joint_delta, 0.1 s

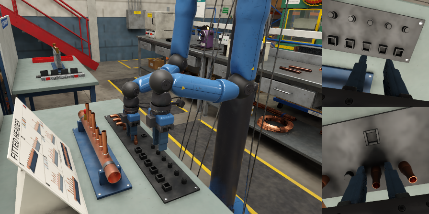R joints -24 1 82 0 -83 19, 402 -69 12, 0 0 -100, -9 100 0, 34. L joints 1 -8 113 0 -105 5, 381 221 130, 0 0 -100, -10 100 0, 32. Torso joints 839. Base. Camera 647 860 555, -36 -85 -38, -93 38 2

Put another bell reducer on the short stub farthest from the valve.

R500500500500500500466 B500500500
